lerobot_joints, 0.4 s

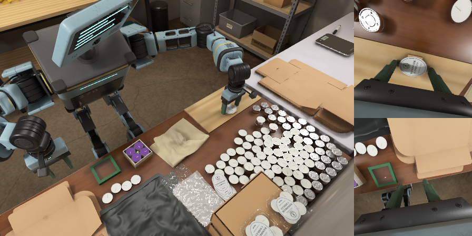R joints 150 58 -96 117 -74 97 -122, 464 -275 121, 0 -1 -100, 1 -100 1, 50. L joints 140 66 -103 87 95 -89 21, 552 466 24, -1 0 -100, 1 -100 0, 82. Torso joints 226. Base. Camera 988 -159 789, -53 38 -76, 60 80 -2
{"right_j1.pos": 150.2, "right_j2.pos": 58.1, "right_j3.pos": -95.9, "right_j4.pos": 116.6, "right_j5.pos": -73.5, "right_j6.pos": 96.9, "right_j7.pos": -121.7, "right_grip.pos": 46, "left_j1.pos": 139.8, "left_j2.pos": 66.2, "left_j3.pos": -102.9, "left_j4.pos": 87.1, "left_j5.pos": 95.0, "left_j6.pos": -88.7, "left_j7.pos": 21.1, "left_grip.pos": 75, "t1.pos": 225.8, "forward.pos": 0.0, "left.pos": 0.0, "turn_left.pos": 0.0}

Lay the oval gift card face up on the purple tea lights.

{"right_j1.pos": 150.2, "right_j2.pos": 58.1, "right_j3.pos": -95.8, "right_j4.pos": 116.6, "right_j5.pos": -73.5, "right_j6.pos": 96.9, "right_j7.pos": -121.6, "right_grip.pos": 46, "left_j1.pos": 139.7, "left_j2.pos": 66.2, "left_j3.pos": -102.9, "left_j4.pos": 87.1, "left_j5.pos": 95.0, "left_j6.pos": -88.7, "left_j7.pos": 21.1, "left_grip.pos": 68, "t1.pos": 225.8, "forward.pos": 0.0, "left.pos": 0.0, "turn_left.pos": 0.0}
